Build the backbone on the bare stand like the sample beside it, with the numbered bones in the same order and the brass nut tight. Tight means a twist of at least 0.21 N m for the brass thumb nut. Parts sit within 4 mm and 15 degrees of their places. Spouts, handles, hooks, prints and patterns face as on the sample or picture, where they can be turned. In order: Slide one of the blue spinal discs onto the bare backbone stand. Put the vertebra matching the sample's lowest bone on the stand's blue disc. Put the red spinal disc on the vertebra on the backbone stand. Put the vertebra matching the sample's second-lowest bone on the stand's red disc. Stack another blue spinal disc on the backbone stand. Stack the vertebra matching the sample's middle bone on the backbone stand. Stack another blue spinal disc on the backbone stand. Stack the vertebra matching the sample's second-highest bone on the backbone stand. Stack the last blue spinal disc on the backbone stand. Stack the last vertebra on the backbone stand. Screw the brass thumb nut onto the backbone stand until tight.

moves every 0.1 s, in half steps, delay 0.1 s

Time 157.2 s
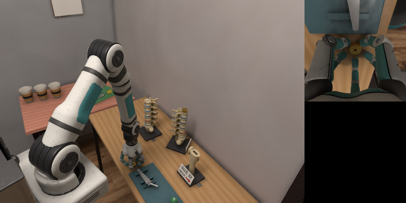C534 R471731450500600500407500538045t500469647i529491646m518525646r482525646l471490647e457570427

hold
hold
hold
hold
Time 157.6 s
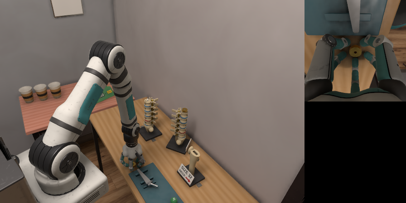C534 R471732450500600500407500538045t500469647i529491646m518525646r482525646l471490647e458571427

Rt500504500i498500500m499498500r502497500l504501500
Rt500505500i496501500m498497500r503496500l505502500
Rt500505500l505502500
Rt500505500i496501501m497497501r503496500l505502500
Rt500505500i496501500m497497500r503496500l505502500
Rt500505500i496501500m497496500r503496500l505502500
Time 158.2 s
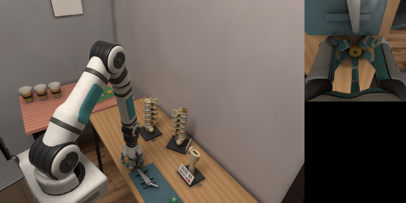C534 R471732450500600500407500538036t500475647i526492646m516522646r485521647l476492647e458571427

Rt500505500i495502500m497495500r503496500l506502500
Rt500505500i495502500m497496500r503496500l506502500
Rt500501500i495502500m497496500r503496500l506502500
Rt500506497i492503496m495493496r505493496l509503495
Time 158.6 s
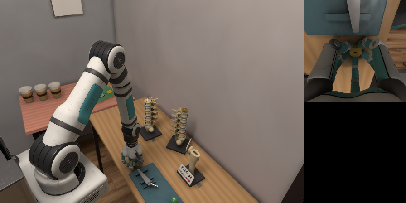C534 R471732450500600500407500538026t500480647i521493647m513518647r488517647l481494648e458571427

Rt500518489i475508484m485479484r515479484l525508483
Rt500529480i463512469m477469469r523469468l538512467
Rt500531477i460513464m475466465r525467464l541512463
hold
